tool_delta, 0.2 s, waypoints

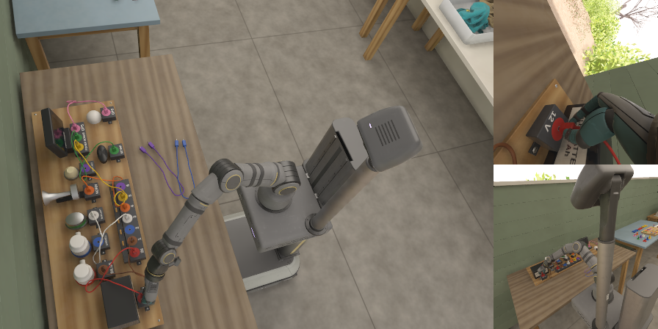R -95 1486 261, -40 92 -2, 6 0 -100, 3, tips 14 28 104, 13 50 106, 6 38 53. Base. Camera 1556, 15 87 47, 98 -17 0

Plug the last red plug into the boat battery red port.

R501499502500521500497t502516494i503483494m500499501 B500500500
